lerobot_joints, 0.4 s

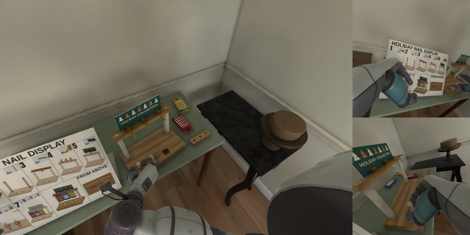R joints 10 11 -55 123 -56 -100 135, 453 11 872, 74 18 -65, 22 -97 -2, 18, tips 21 31 153, 22 86 154, 8 54 93. L joints -44 44 42 124 108 -43 0, 343 427 963, 10 -76 -64, -99 -13 0, 15, tips 22 -33 153, 23 -84 155, 9 -54 93. Torso joints 537. Base. Camera 140 -30 1510, 60 -25 -76, -38 -92 0
{"right_j1.pos": 10.3, "right_j2.pos": 11.1, "right_j3.pos": -55.4, "right_j4.pos": 123.0, "right_j5.pos": -55.7, "right_j6.pos": -100.3, "right_j7.pos": 134.7, "right_grip.pos": 15, "right_thumb_x.pos": 21.5, "right_thumb_y.pos": 31.1, "right_thumb_z.pos": 152.9, "right_index_x.pos": 22.5, "right_index_y.pos": 85.8, "right_index_z.pos": 154.3, "right_middle_x.pos": 8.2, "right_middle_y.pos": 53.9, "right_middle_z.pos": 92.5, "left_j1.pos": -44.2, "left_j2.pos": 44.1, "left_j3.pos": 42.0, "left_j4.pos": 124.5, "left_j5.pos": 107.9, "left_j6.pos": -43.3, "left_j7.pos": 0.2, "left_grip.pos": 13, "left_thumb_x.pos": 21.6, "left_thumb_y.pos": -33.2, "left_thumb_z.pos": 152.9, "left_index_x.pos": 23.3, "left_index_y.pos": -83.6, "left_index_z.pos": 154.8, "left_middle_x.pos": 8.8, "left_middle_y.pos": -54.1, "left_middle_z.pos": 92.5, "t1.pos": 536.7, "forward.pos": 0.0, "left.pos": 0.0, "turn_left.pos": 0.0}

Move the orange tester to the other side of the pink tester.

{"right_j1.pos": 10.3, "right_j2.pos": 11.1, "right_j3.pos": -55.4, "right_j4.pos": 123.0, "right_j5.pos": -55.7, "right_j6.pos": -100.3, "right_j7.pos": 134.7, "right_grip.pos": 9, "right_thumb_x.pos": 21.6, "right_thumb_y.pos": 37.4, "right_thumb_z.pos": 152.9, "right_index_x.pos": 23.6, "right_index_y.pos": 81.6, "right_index_z.pos": 154.4, "right_middle_x.pos": 8.0, "right_middle_y.pos": 54.0, "right_middle_z.pos": 92.7, "left_j1.pos": -44.2, "left_j2.pos": 44.1, "left_j3.pos": 42.0, "left_j4.pos": 124.5, "left_j5.pos": 107.9, "left_j6.pos": -43.3, "left_j7.pos": 0.1, "left_grip.pos": 13, "left_thumb_x.pos": 20.8, "left_thumb_y.pos": -33.1, "left_thumb_z.pos": 152.9, "left_index_x.pos": 22.8, "left_index_y.pos": -82.8, "left_index_z.pos": 154.1, "left_middle_x.pos": 8.0, "left_middle_y.pos": -54.2, "left_middle_z.pos": 92.9, "t1.pos": 536.7, "forward.pos": 0.0, "left.pos": 0.0, "turn_left.pos": 0.0}
